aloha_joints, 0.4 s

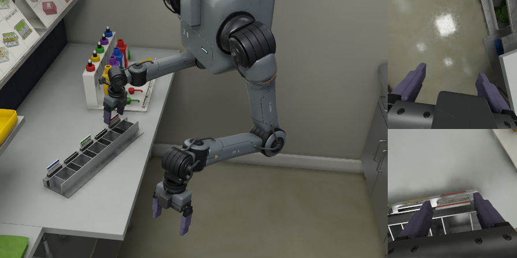R joints -29 7 6 118 6 -83 -130, 292 -354 80, 12 -18 -98, -84 -54 0, 74. L joints -18 3 9 124 20 -98 -2, 343 352 165, 16 7 -99, 42 -91 0, 94. Torso joints 581. Base. Camera 693 1194 1183, -36 -72 -60, -90 44 1
[-0.309, 0.058, 0.158, 2.171, 0.354, -1.717, -0.036, 1.00, -0.498, 0.126, 0.106, 2.059, 0.112, -1.446, -2.273, 0.79, 0.581, 0.000, 0.000, 0.000]

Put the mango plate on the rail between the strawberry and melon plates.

[-0.310, 0.058, 0.158, 2.171, 0.355, -1.716, -0.036, 1.00, -0.499, -0.044, 0.306, 2.156, 0.194, -1.547, -2.225, 0.82, 0.581, 0.000, 0.000, 0.000]
